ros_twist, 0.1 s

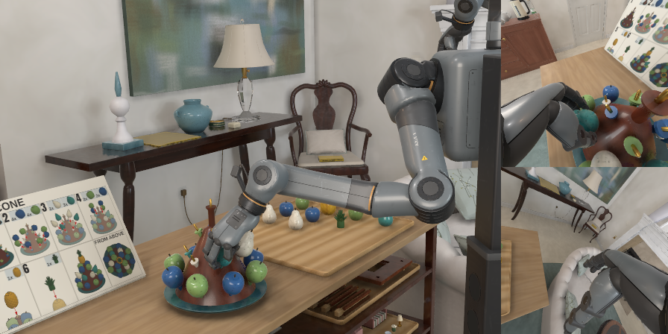R 544 -65 505, 0 0 -100, 100 0 0, 96, tips 17 -13 122, 29 106 123, 6 107 125, -18 107 121. L -12 662 137, 46 14 -88, 67 -70 24, 40, tips 17 -17 124, 26 -73 125, 6 -74 125, -14 -43 57. Base. Camera -1316 632 645, 97 -3 -23, -4 -100 -4

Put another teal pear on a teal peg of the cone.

right_twist: {linear: {x: 0.000, y: 0.000, z: 0.000}, angular: {x: 0.00, y: 0.00, z: 0.00}}
right_gripper: {position: 0.096}
right_thumb: {thumb_x: 0.000, thumb_y: 0.000, thumb_z: 0.000}
right_index: {index_x: 0.000, index_y: 0.000, index_z: 0.000}
right_middle: {middle_x: 0.000, middle_y: 0.000, middle_z: 0.000}
right_ring: {ring_x: 0.000, ring_y: 0.000, ring_z: 0.000}
left_twist: {linear: {x: 0.000, y: 0.000, z: 0.000}, angular: {x: 0.01, y: 0.04, z: -0.04}}
left_gripper: {position: 0.042}
left_thumb: {thumb_x: -0.001, thumb_y: 0.026, thumb_z: 0.000}
left_index: {index_x: 0.000, index_y: -0.016, index_z: -0.002}
left_middle: {middle_x: 0.000, middle_y: -0.017, middle_z: 0.000}
left_ring: {ring_x: 0.000, ring_y: 0.000, ring_z: 0.000}
cmd_vel: {linear: {x: 0.000, y: 0.000}, angular: {z: 0.00}}
